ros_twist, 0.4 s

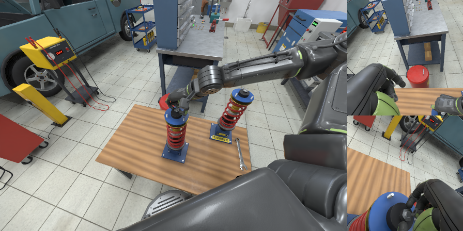R 418 -159 1029, 0 -1 -100, 84 54 -1, 14, tips 17 27 106, 17 68 107, 7 44 74, -10 40 66, -21 39 60. L 405 -36 1402, -8 -36 -93, -98 20 1, 44, tips 15 -6 124, 15 -87 126, 6 -43 74, -10 -40 66, -22 -39 60. Base. Camera 95 -28 1423, 60 -22 -77, -34 -94 0

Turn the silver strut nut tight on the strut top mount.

right_twist: {linear: {x: 0.002, y: 0.002, z: -0.001}, angular: {x: -0.01, y: 0.01, z: 1.25}}
right_gripper: {position: 0.014}
right_thumb: {thumb_x: 0.000, thumb_y: 0.000, thumb_z: 0.000}
right_index: {index_x: 0.000, index_y: 0.000, index_z: 0.000}
right_middle: {middle_x: 0.000, middle_y: 0.000, middle_z: 0.000}
right_ring: {ring_x: 0.000, ring_y: 0.000, ring_z: 0.000}
right_little: {little_x: 0.000, little_y: 0.000, little_z: 0.000}
left_twist: {linear: {x: 0.000, y: 0.000, z: 0.000}, angular: {x: 0.00, y: 0.00, z: 0.00}}
left_gripper: {position: 0.045}
left_thumb: {thumb_x: 0.000, thumb_y: 0.000, thumb_z: 0.000}
left_index: {index_x: 0.000, index_y: 0.000, index_z: 0.000}
left_middle: {middle_x: 0.000, middle_y: 0.000, middle_z: 0.000}
left_ring: {ring_x: 0.000, ring_y: 0.000, ring_z: 0.000}
left_little: {little_x: 0.000, little_y: 0.000, little_z: 0.000}
cmd_vel: {linear: {x: 0.000, y: 0.000}, angular: {z: 0.000}}
